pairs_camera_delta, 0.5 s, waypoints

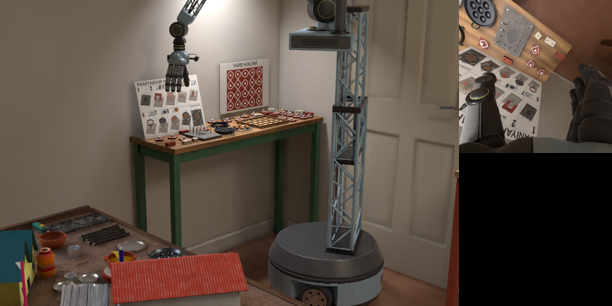R -250 -343 3223, 0 97 25, -31 24 -92, 152, tips 0 -92 176, 30 90 178, 0 90 178, -30 90 178. Base. Camera 770, 0 -97 -25

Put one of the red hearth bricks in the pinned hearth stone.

position x=-1 y=+1 z=-4 rotation rx=+0.1 ry=+0.0 rz=+0.0 thumb thumb_x=+0 thumb_y=+0 thumb_z=+0 index index_x=+0 index_y=+0 index_z=+0 middle middle_x=+0 middle_y=+0 middle_z=+0 ring ring_x=+0 ring_y=+0 ring_z=+0 | base forward=-17 left=+1 turn_left=-3.6
